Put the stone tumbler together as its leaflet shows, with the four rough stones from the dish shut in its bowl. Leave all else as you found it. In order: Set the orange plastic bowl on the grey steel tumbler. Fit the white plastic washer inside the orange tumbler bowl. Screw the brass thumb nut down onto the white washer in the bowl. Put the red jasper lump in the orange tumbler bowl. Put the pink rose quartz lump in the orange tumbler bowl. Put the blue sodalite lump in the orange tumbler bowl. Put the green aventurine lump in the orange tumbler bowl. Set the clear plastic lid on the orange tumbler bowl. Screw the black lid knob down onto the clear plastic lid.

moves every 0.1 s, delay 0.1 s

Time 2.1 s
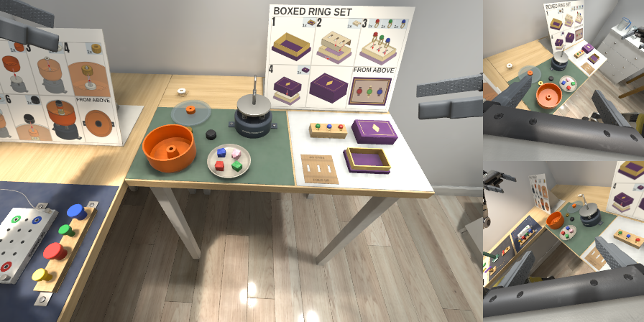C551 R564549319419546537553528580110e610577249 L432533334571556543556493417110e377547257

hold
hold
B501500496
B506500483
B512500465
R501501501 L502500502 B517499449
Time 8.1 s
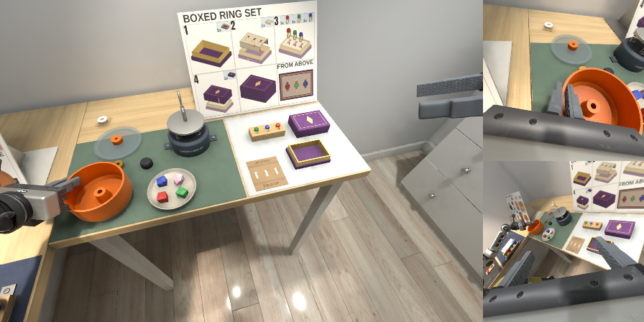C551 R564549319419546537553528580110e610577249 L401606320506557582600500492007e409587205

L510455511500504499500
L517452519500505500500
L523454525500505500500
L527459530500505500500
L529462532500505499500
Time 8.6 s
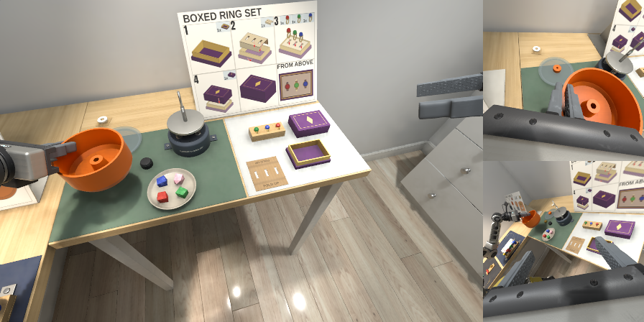C551 R564549319419546537553528580110e610577249 L409584329512558581599500485007e400585218

L531465534500505499500
L533467535500505500500
L534469537501505500500
L534472538501505499500
L535475539500506499500e518491557
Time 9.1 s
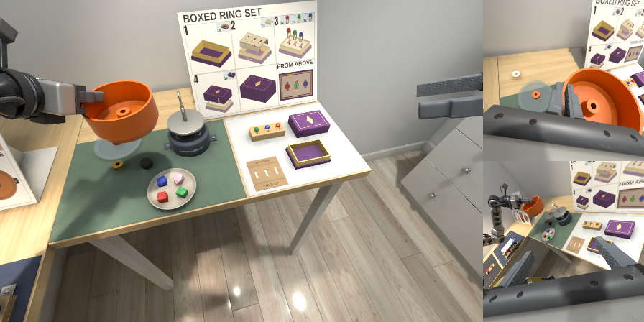C551 R564549319419546537553528580110e610577249 L426567348519558579597501477007e393579248

L537477539500506499500
L538481540501505499500
L538486540501505499500
L531496532501505499500
L519508519
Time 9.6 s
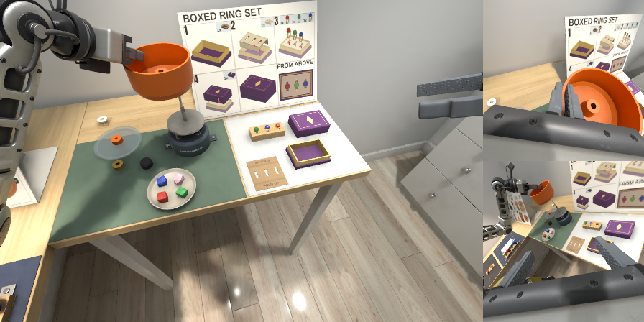C551 R564549318419546537553528580110e610577249 L445558370527558577594500467007e406572278

L508512508500502500500
L502507502500501500500
hold
hold
hold
L501505499500500499500
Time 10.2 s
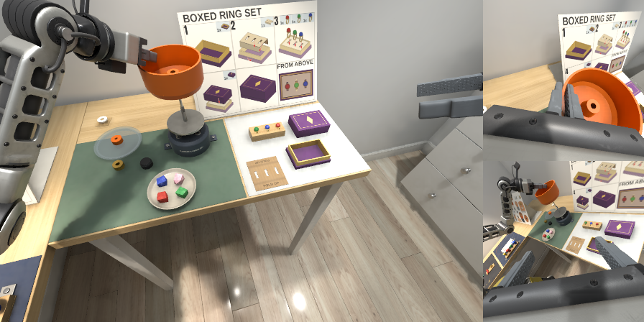C551 R564549319419546537553528580110e610577249 L447561373528558577594500466007e408573278

L501510499500500498500
L501512499
L500511499
L500511500
L500511500
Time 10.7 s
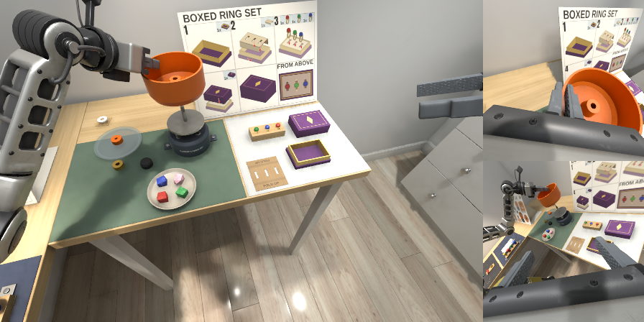C551 R564549319419546537553528580110e610577249 L448566372529557577594499466007e408576276

L500516500
L500521500
L500521500
L500518500
L500518499e504508493
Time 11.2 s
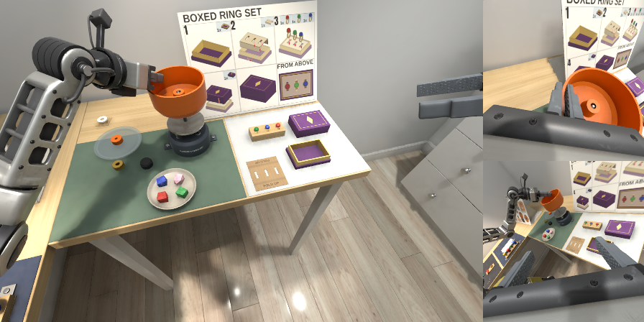C551 R564549319419546537553528580110e610577249 L448575372529557577594499466007e408579272

L500519499
L501522500
L501522500
L501519500
L500512500
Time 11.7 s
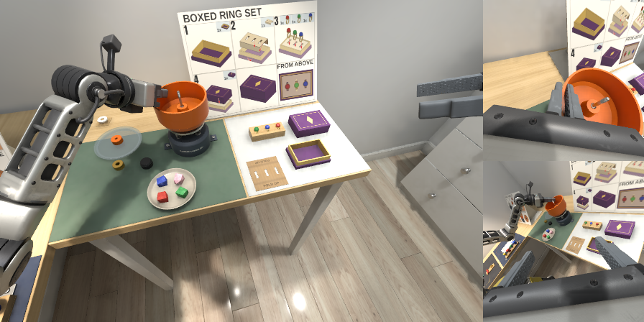C551 R564549319419546537553528580110e610577249 L448585372529557577594499466007e410583268

L500506500
hold
hold
L501503500499500500523
hold
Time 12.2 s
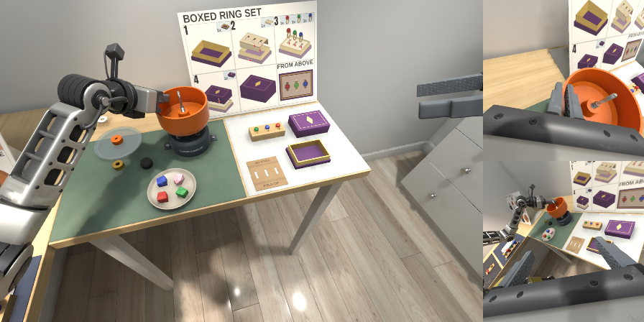C551 R564549319419546537553528580110e610577250 L448588372529557577594499466007e410584267

hold
L499500500
L499497500
L499486500
L498473501
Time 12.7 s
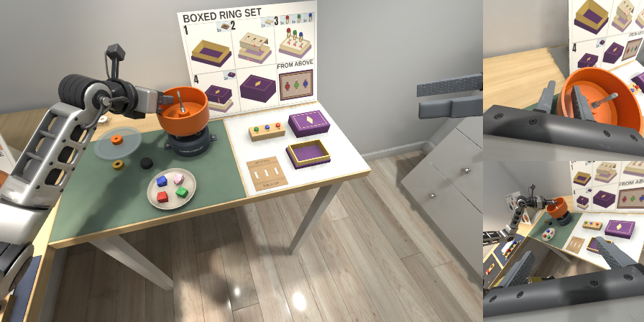C551 R564549319419546537553528580110e610577250 L448588372529558576594499466030e410584267

L489470503499497501500
L478476506497493501500
L464495509496489501500
L454513512495487501500
L450523513494486502500
